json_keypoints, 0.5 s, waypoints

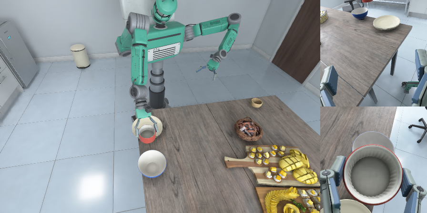R 655 -440 187, 71 -17 -69, -23 -97 0, 88. L 436 140 225, 29 -88 -38, -93 -35 8, 116. Base. Camera 1117 -658 860, -61 39 -69, 52 86 2
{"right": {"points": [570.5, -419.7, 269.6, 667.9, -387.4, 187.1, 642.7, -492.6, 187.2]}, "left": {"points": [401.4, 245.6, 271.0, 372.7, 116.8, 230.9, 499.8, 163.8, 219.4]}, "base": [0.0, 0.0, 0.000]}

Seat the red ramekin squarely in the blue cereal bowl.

{"right": {"points": [662.7, -441.4, 195.9, 757.4, -420.0, 113.3, 737.4, -503.5, 113.4]}, "left": {"points": [401.8, 245.5, 270.9, 373.0, 116.7, 230.9, 500.2, 163.6, 219.4]}}
